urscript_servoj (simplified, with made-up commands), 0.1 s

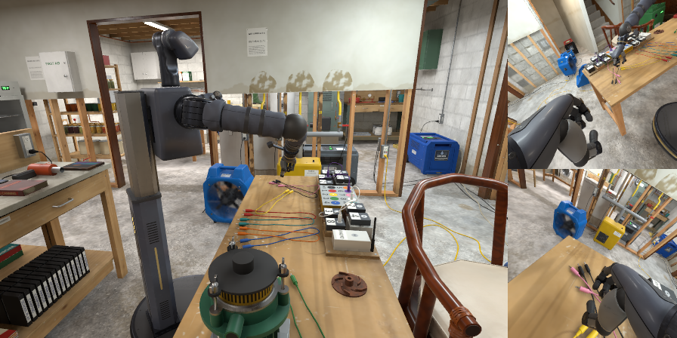R joints 79 40 -105 92 93 -31 0, 536 -85 74, -16 12 -98, 64 77 -1, 11, tips 17 28 106, 18 66 107, 7 44 74, -10 40 66, -22 39 59. L joints 67 73 -57 82 117 -82 -38, 499 401 272, -21 -17 -96, -64 77 0, 8, tips 17 -31 106, 18 -63 108, 6 -43 74, -10 -41 66, -22 -39 59. Torso joints 737. Base. Camera -283 -1159 532, 50 82 -30, 85 -53 -3
right: servoj([1.3803, 0.6962, -1.8398, 1.6012, 1.6162, -0.5416, 0.0068])
right: rq_move(225)
right: set_thumb([0.017, 0.028, 0.106])
right: set_index([0.018, 0.066, 0.107])
right: set_middle([0.007, 0.044, 0.074])
right: set_ring([-0.010, 0.040, 0.066])
right: set_little([-0.022, 0.039, 0.059])
left: servoj([1.1774, 1.2771, -0.9978, 1.4276, 2.0470, -1.4273, -0.6629])
left: rq_move(235)
left: set_thumb([0.017, -0.031, 0.106])
left: set_index([0.018, -0.063, 0.108])
left: set_middle([0.006, -0.043, 0.074])
left: set_ring([-0.010, -0.041, 0.066])
left: set_little([-0.022, -0.039, 0.059])
set_torso([0.737])
set_base([0.000, 0.000, 0.0000])

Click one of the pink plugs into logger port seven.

right: servoj([1.2385, 0.6072, -1.7021, 1.3976, 1.8513, -0.6412, -0.3733])
right: rq_move(226)
right: set_index([0.018, 0.065, 0.107])
right: set_ring([-0.010, 0.040, 0.065])
right: set_little([-0.021, 0.039, 0.059])
left: servoj([1.1754, 1.2777, -0.9983, 1.4279, 2.0481, -1.4258, -0.6641])
left: rq_move(234)
left: set_thumb([0.017, -0.030, 0.106])
left: set_index([0.017, -0.064, 0.108])
left: set_middle([0.007, -0.043, 0.074])
left: set_little([-0.021, -0.039, 0.059])
set_torso([0.738])
set_base([0.000, 0.000, 0.0001])
